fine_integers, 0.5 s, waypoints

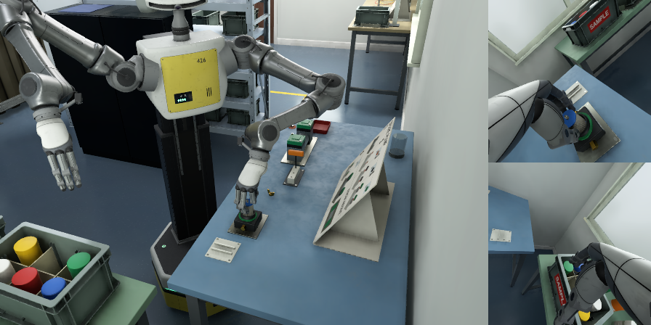R 478 -476 288, 0 0 -100, 100 0 0, 104, tips 9 -10 133, 25 112 135, 7 113 135, -11 113 131. L 593 -13 82, 2 2 -100, -59 81 0, 33, tips 15 -26 133, 26 -75 135, 7 -76 136, -11 -45 63. Base. Camera 1468 -424 841, -77 36 -53, 44 90 -4
47789,-47632,28810,-22187,-22193,3,10370,876,-997,13307,2490,11224,13492,653,11267,13535,-1139,11307,13135,59290,-1300,8236,-9710,29648,189,3299,1456,-2586,13349,2610,-7458,13522,669,-7552,13571,-1068,-4492,6310,0,0,0

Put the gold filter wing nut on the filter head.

47800,-47650,28803,-22184,-22190,2,10370,877,-993,13309,2491,11221,13493,655,11266,13535,-1140,11305,13136,59318,-1276,11725,-9708,29646,189,4677,1351,-1954,13355,2609,-8219,13521,670,-8299,13573,-1065,-4354,7006,-3,2,3
